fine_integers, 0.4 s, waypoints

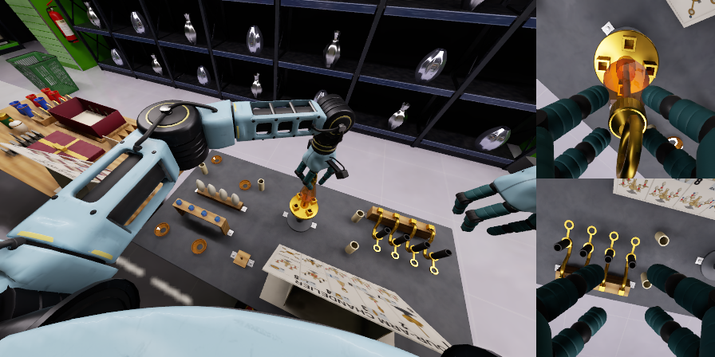R 340 -374 401, 0 0 -100, 0 100 0, 30, tips 19 -23 131, 19 23 131, -19 23 131, -19 -23 131. L 477 -73 291, 0 0 -100, -58 81 0, 23, tips 19 19 131, 19 -20 131, -19 -19 131, -19 20 131. Base. Head 9 53. Camera 127 9 733, 60 9 -80, 15 -99 0
33990,-37417,40063,-1,-31407,-41,2951,1858,-2267,13130,1857,2304,13066,-1857,2303,13066,-1857,-2306,13067,47714,-7322,29081,-9631,29881,45,2285,1860,1931,13128,1857,-1974,13078,-1857,-1940,13092,-1857,1986,13095,0,0,0,1543,9181

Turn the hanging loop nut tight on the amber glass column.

34008,-37430,40062,5,-31419,-23,2941,1858,-2277,13134,1857,2302,13059,-1857,2301,13059,-1857,-2302,13060,47714,-7278,29068,-19955,24272,13,2244,1855,1938,13121,1857,-1953,13054,-1857,-1859,13107,-1857,1978,13093,43,-76,13,1543,9181
